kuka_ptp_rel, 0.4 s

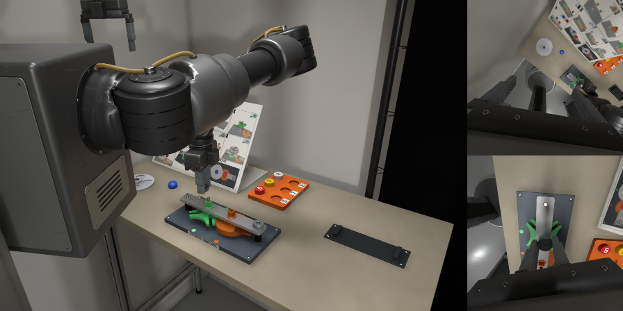R joints 97 32 -112 124 -72 -5 -80, 423 -219 113, 0 0 -100, 98 -18 0, 26. L joints 140 -5 -126 69 -76 60 155, 539 50 470, 0 0 -100, 0 -100 0, 110. Torso joints 817. Base. Camera -363 -446 586, 89 16 -42, 17 -99 -2

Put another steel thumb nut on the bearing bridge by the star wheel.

R: PTP_REL {A1 -2.34, A2 -8.20, A3 -0.82, A4 -8.95, A5 2.23, A6 0.51, A7 -10.52}
R: GRIP(0.0)
L: PTP_REL {A1 -0.16, A2 -0.01, A3 0.31, A4 0.17, A5 0.02, A6 -0.33, A7 0.33}
SET_torso({t1 1.7})
